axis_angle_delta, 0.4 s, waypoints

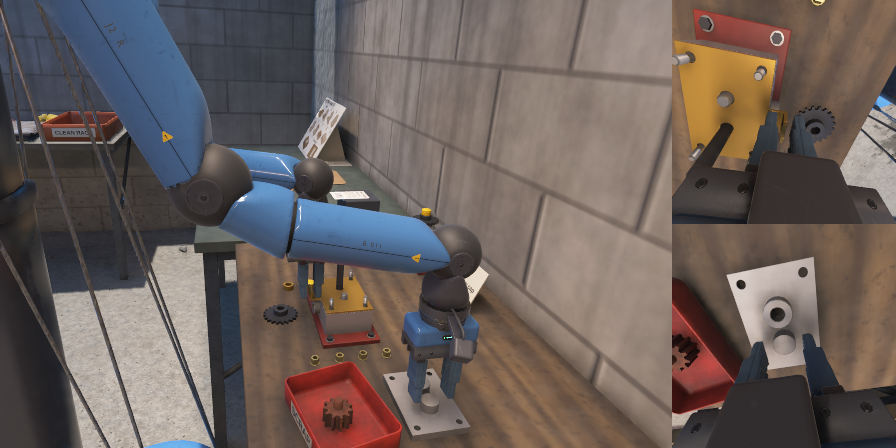R 539 -275 47, 0 0 -100, 100 1 0, 42. L 402 1 73, 1 0 -100, -100 0 -1, 17. Base. Camera 257 -781 517, 22 91 -36, 97 -22 4

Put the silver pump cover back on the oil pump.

right position: 0.0 0.0 -2.1; rotation: 0.00 -1.00 0.02 0.5
left position: 0.0 0.0 0.0; rotation: 0.13 -0.99 -0.10 0.1; gripper: 1.9
base: 0.0 0.0 0.0
